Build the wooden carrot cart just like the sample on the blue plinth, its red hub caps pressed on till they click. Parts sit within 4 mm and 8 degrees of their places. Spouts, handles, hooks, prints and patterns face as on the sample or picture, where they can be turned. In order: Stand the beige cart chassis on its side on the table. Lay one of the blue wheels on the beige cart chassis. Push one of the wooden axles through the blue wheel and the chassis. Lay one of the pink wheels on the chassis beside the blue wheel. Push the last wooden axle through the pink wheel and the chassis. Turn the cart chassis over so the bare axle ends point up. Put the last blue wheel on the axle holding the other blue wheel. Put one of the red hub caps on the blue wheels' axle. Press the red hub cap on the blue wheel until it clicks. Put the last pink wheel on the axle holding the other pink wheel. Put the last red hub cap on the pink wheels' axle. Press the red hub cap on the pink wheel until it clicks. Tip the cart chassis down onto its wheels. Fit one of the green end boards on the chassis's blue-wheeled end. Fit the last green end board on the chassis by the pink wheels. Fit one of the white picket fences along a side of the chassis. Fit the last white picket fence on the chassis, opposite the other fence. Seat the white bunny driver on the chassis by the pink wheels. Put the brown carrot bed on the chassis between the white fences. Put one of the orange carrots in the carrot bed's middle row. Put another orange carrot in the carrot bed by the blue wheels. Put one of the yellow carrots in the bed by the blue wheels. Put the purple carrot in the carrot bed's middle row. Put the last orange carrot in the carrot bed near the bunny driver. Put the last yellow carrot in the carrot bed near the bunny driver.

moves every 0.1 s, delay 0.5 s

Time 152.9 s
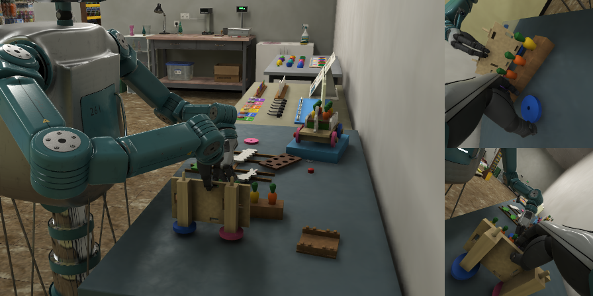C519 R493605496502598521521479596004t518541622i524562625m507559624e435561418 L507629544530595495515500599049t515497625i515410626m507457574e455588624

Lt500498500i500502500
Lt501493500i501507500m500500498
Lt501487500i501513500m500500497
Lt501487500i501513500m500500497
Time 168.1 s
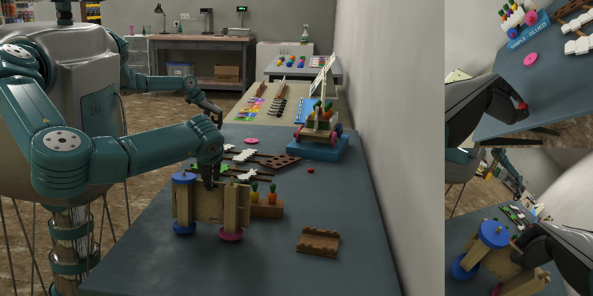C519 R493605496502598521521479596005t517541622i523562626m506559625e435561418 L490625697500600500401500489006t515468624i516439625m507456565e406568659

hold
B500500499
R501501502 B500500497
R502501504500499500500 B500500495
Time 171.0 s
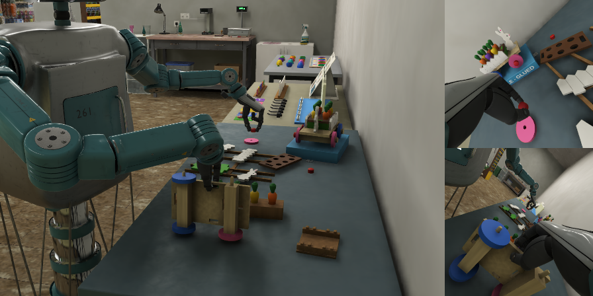C519 R493605495501598520521480596005t517541622i523562626m506559625e427563430 L531617665500600500401500516006t516468624i516439625m507455562e439567652

hold
hold
hold
hold
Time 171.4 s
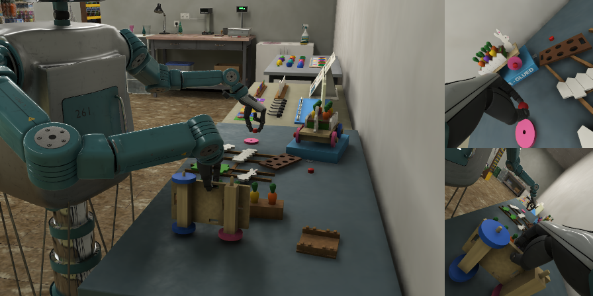C519 R493605495501598521521480596005t517541622i523562626m506559625e427562430 L532617664500600500401500517006t516468624i516439625m507455562e440566651

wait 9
L496498488500503500500
L491495475500507500500
L486493461500511500500
L484491453500514500500
L482491448500515500500
L482491447499515500500
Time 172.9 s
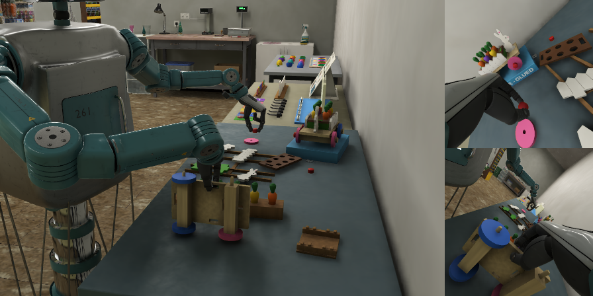C519 R493605495501598520521480596005t517541622i523562626m506559625e427562430 L532617663500600500401500517006t516468624i516439625m507455562e440566651

L482491447499515500500e491499501
L482491447499515500500
L482491447499515500500
L482491447499515501500
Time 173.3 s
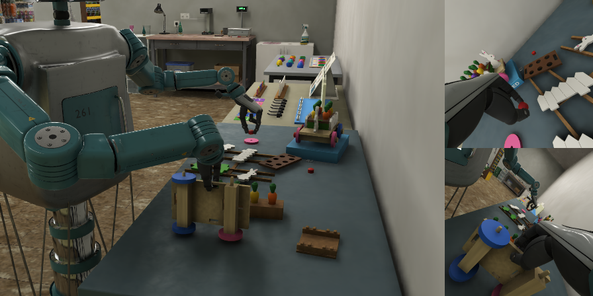C519 R493605495501598520521480596005t517541622i523562626m506559625e427562430 L525614643500600500407500536006t516468624i516439625m507455562e432568651

L482491447499515501500
L482490448499515500500
L482490448499515500500
L482490447499515500500
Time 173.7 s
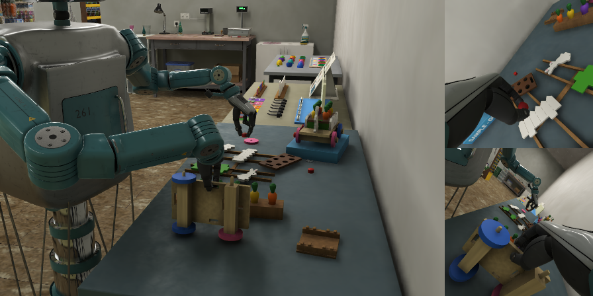C519 R493605495501598520521480596005t517541622i523562626m506559625e427562430 L519610624501600500415501553006t516468624i516439625m507455562e430568651

L483491447499515500500e525489502
L483491448499515500500
L482490448499516500500
L483490449499515500500
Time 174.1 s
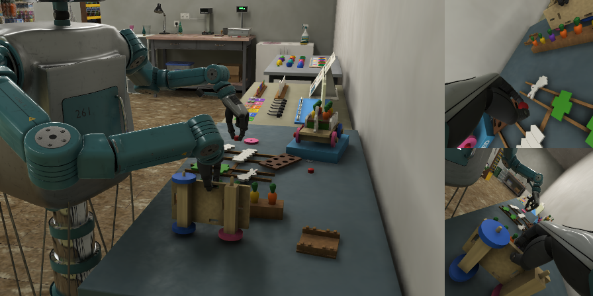C519 R493605495501598520521480596005t517541622i523562626m506559625e427562430 L511606601500600500429501570006t516468624i516439625m507455562e431568651

L486492457500512500500
L489494466499509500500
L491495471499508500500
L492495474499508500500e532469492
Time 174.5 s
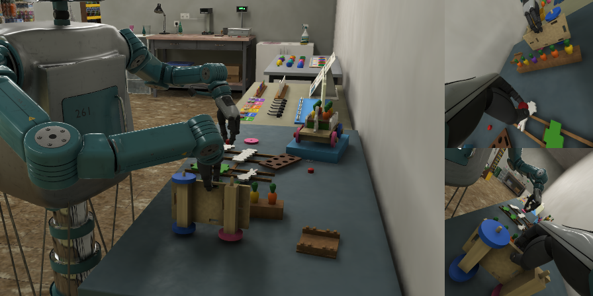C519 R493605495501598520521480596005t517541622i523562626m506559625e427562430 L503602576500600499448501586006t516468624i516439625m507455562e445562652

L493496478499506500500e523489489
L494497481499505500500e512517488
L494497482500505500500e509532485
L495497482500505500500e508534483
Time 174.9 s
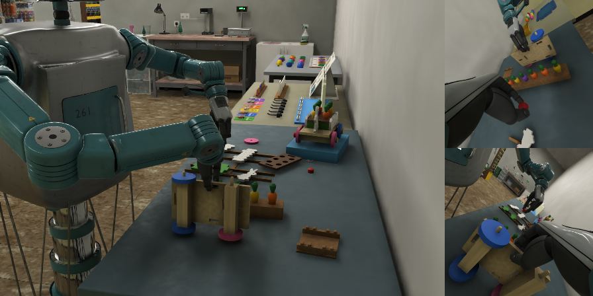C519 R493605495501598520521480596005t517541622i523562626m506559625e427562430 L498599561500600499462501592006t516468624i516439625m507455562e462550650

L495497482499505500500
L492496477499507500500
L487493464500510500500
L484491452500514500500
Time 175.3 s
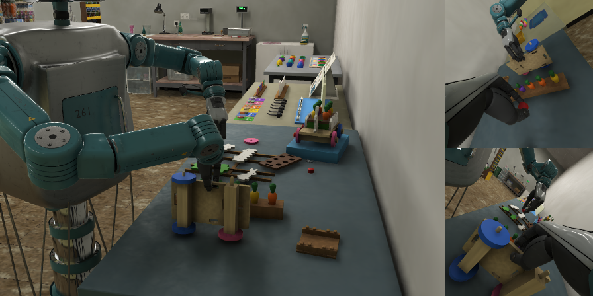C519 R493605495501598520521480596005t517541622i523562626m506559625e427562430 L495597552500600499470501595006t516468624i516439625m507455562e469553645

L483490447500515500500
L482490447500515500500
L482490447500515500500
L482490447499515500500
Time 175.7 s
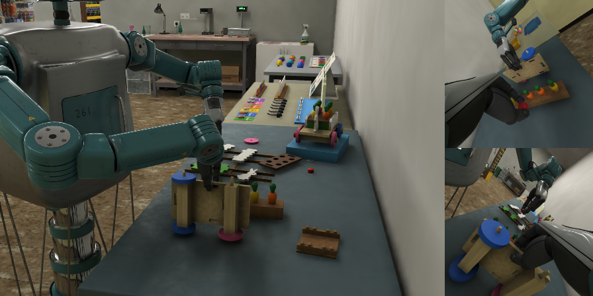C519 R493605495501598520521480596005t517541622i523562626m506559625e427562430 L492596544500600498478502597006t516468624i516439625m507455562e472563639

L482490447499515499500
L483493451499513499500
L486500461500511500500
L490505474499508500500
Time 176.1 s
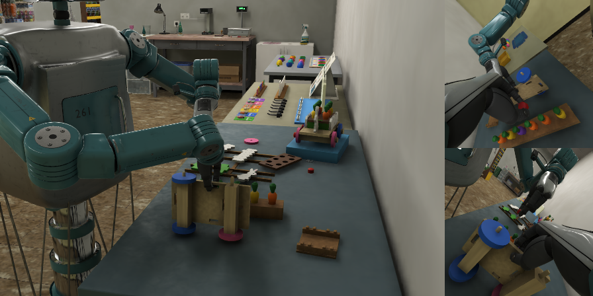C519 R493605495501598520521480596005t517541622i523562626m506559625e427562430 L485592522500600499499501600006t516468624i516439625m507455562e484576614

L496506487
L499505496
L500503500
hold
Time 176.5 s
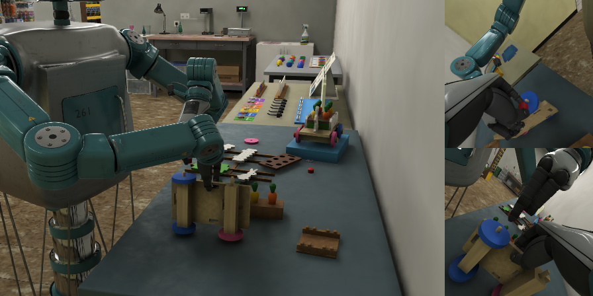C519 R493605495501598520521480596005t517541622i523562626m506559625e427562430 L478589499500600499522501598006t516468624i516439625m507455562e491577584

hold
hold
hold
hold
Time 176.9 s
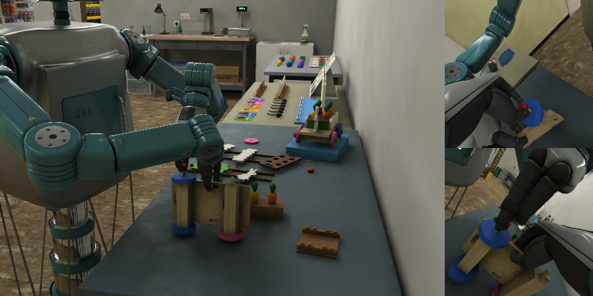C519 R493605495501598520521480596005t517541622i523562626m506559625e427562430 L477591495500600498525502597006t516468624i516439625m507455562e490578581

hold
L500500503499500500500
L501500505497500500500
L501500504
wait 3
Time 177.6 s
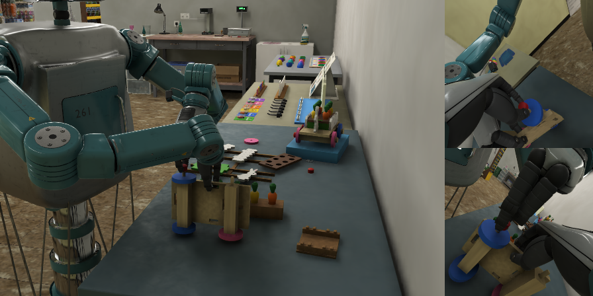C519 R493605495501598520521480596005t517541622i523562626m506559625e427562430 L477591496500600497525503597006t516468624i516439625m507455562e490578582

hold
hold
hold
L500501500
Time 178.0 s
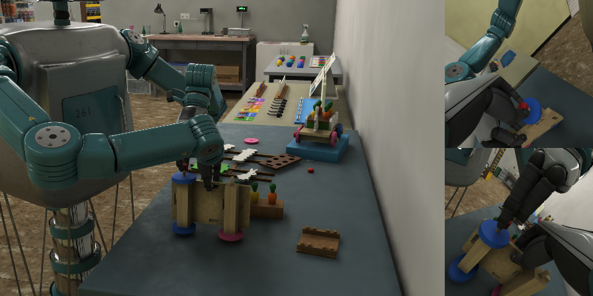C519 R493605495501598520521480596005t517541622i523562626m506559625e427562430 L477591497500600495525505597006t516468624i516439625m507455562e489579584

L500503500
L500504500
L500505500
L500505499499500500500
L500505499
L500504500
L500503500
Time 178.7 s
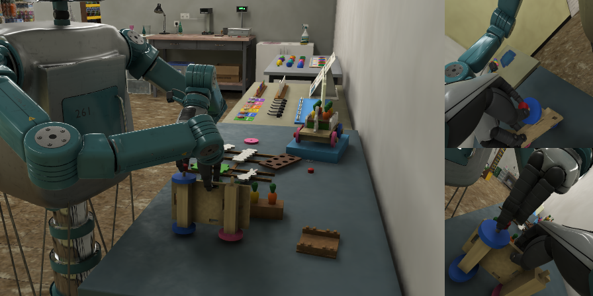C519 R493605495501598520521480596005t517541622i523562626m506559625e427562430 L477592497500600495525505597006t516468624i516439625m507455562e489579584

hold
hold
hold
hold
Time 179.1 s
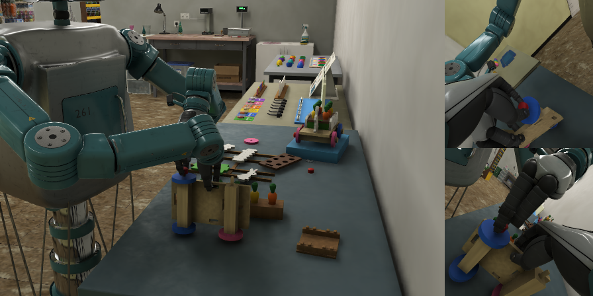C519 R493605495501598520521480596005t517541622i523562626m506559625e427562430 L477594496500600494525506597006t516468624i516439625m507455562e488580585

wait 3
Lt500494499i500506499
Rt501506498i499494498m500496498 Lt499500500i500501500
Lt500501500i500499500
Lt500501500i500499500
Lt501502500i500498500
Lt500503500i500497500
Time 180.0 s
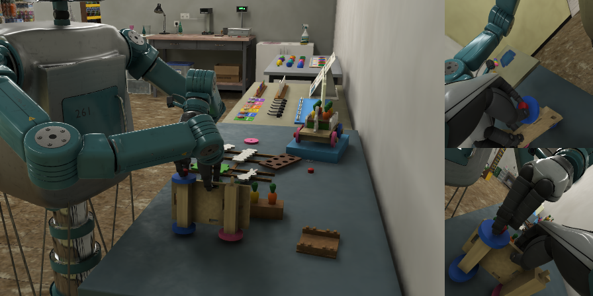C519 R493605495501598520521480596005t517541622i523562626m506559625e427562430 L477594496500600494525506597006t516468624i516439625m507455562e488580585

Lt500506500i500494500m500501504
hold
Lt500503500m500501508
Lm500501507
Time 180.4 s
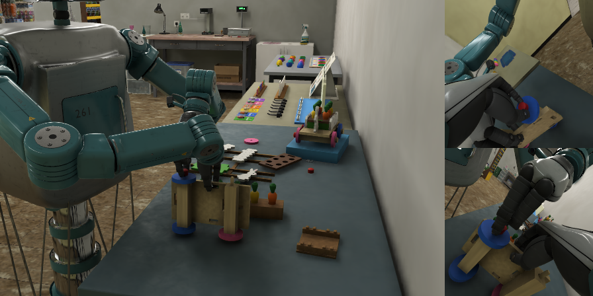C519 R493605495501598520521480596005t518540622i523561626m506559625e427562430 L477594496500600494525506597009t515470625i515437626m507455562e488580585

Lm500500503
Lm499500502
Lm499500502
hold
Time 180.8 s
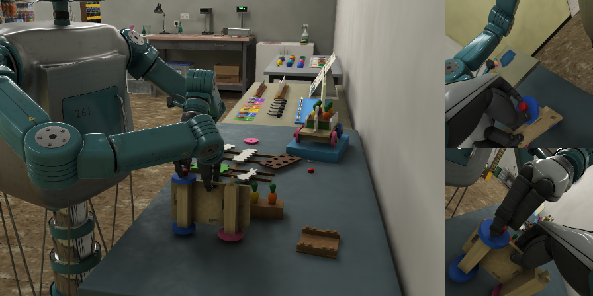C519 R493605495501598520521480596005t518540622i523561626m506559625e427562430 L477594496500600494525506597017t515475625i515431626m507456566e488580585

L500498500m500500502
L500493501
L500490501
L500490499498498502500
L500492498498498503500
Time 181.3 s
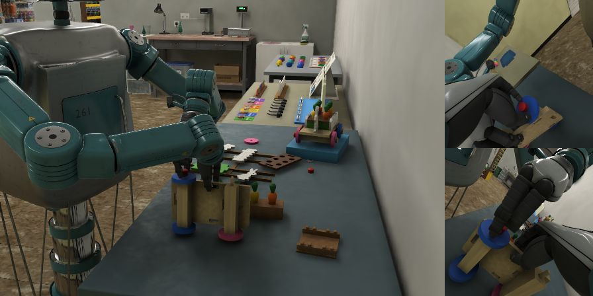C519 R493605495501598520521480596005t518540622i523561626m506559625e427562430 L477594496500600494525506597017t515476625i515430626m506457572e488580585

L500496499499499502500
hold
hold
Lt500494500i500507500
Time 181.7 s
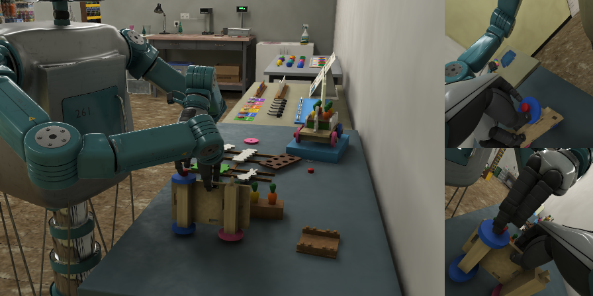C519 R493605495501598520521480596005t518540622i523561626m506559625e427562430 L477591496500600493524507597017t515476625i515430626m506457574e489579585

hold
Lt500494500i500508500
Lt500495500i501508500
Lt500495500i501508500
Lt500495500i501508499
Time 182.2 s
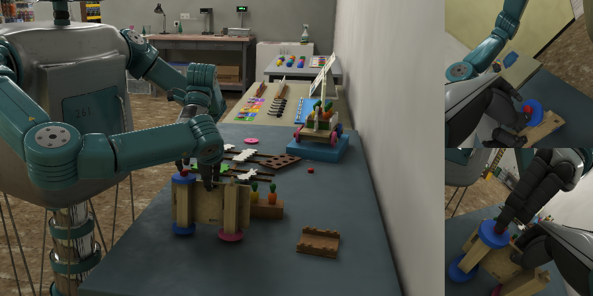C519 R493605495501598520521480596005t518540622i523561626m506559625e427562430 L477590496498600492523508597017t515476625i515430626m506457574e489579585

Lt500495500i501508499
Lt499495499
L500501500t499494500
L500502500t500495500
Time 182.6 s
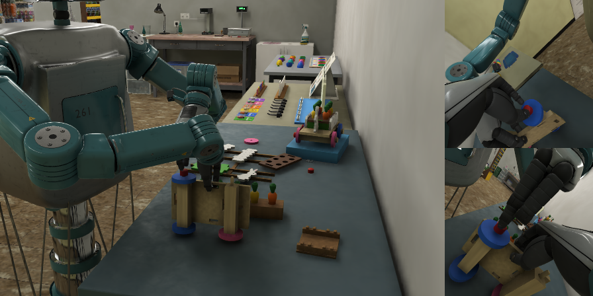C519 R493605495501598520521480596005t518540622i523561626m506559625e427562430 L477590496498600492523508597004t515468625i516441626m506457574e489579585

L500504500t500495500
L500506499t501496498i501505498
L500507499t501496498m500500498
L499509499t501493497i501509497m500500497
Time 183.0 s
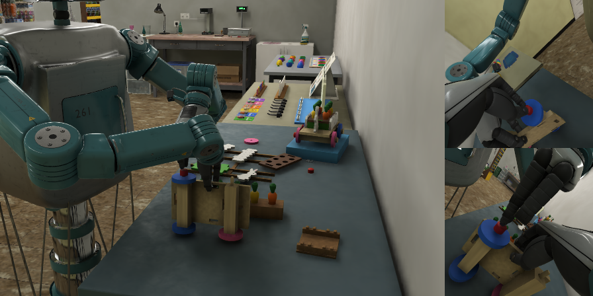C519 R493605495501598520521480596005t518540622i523561626m506559625e427562430 L477590496498600492523508597000t515462625i517449626m506457574e489579585

L500512500m500500497
L500514500m500500497
L500515500
L500516501
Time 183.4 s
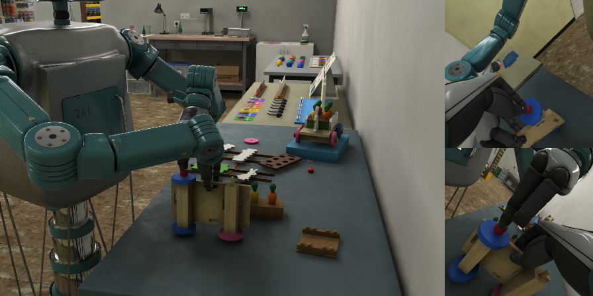C519 R493605495501598520521480596005t518540622i523561625m506559625e427562430 L477591496498600492523508597000t515460625i517449626m506457574e489580585

hold
hold
hold
hold
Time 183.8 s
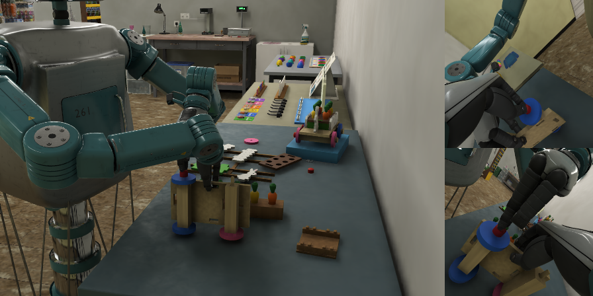C519 R493605495501598520521480596005t517540622i523561625m506559625e427562430 L477592495499600491523509597000t514459624i517448626m506457570e488580585

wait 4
L500508500501500501500
L500501500500500500500
L501494501500500500500
L501487503501500501500
L500480503t501492498m500500499e505493493
L500478502t501491497i501508497
L500485501t502490497i502509497m500499498
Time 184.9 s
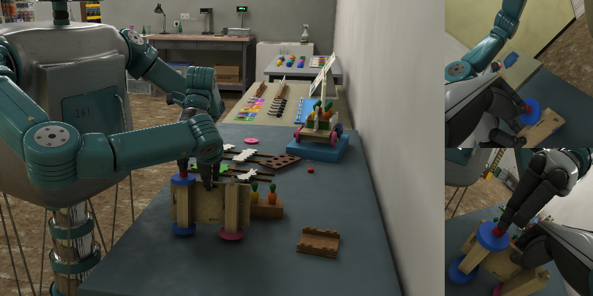C519 R493605496501598520521480596005t517540622i523561625m506559625e427562430 L477592495499600491523509597000t514459624i517448626m506457569e488580585

L501495501t502489496i502510496
Lt502488496i502512496m500500498
Lt502487496i502513495m500500498
Lt501494498i500506498m500500497
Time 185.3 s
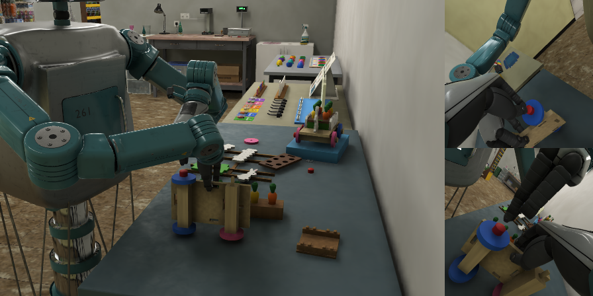C519 R493605495501598520521480596005t517540622i523561625m506559625e427562430 L477587496498600492523509597000t514460624i517450625m506457569e490578584

Lt501498499i499499500m500500499
L500500500m500501504 B499501498
R501500499500499500500 Lt501497499i501501500m500501505 B499503496
Lm500500505 B498505494
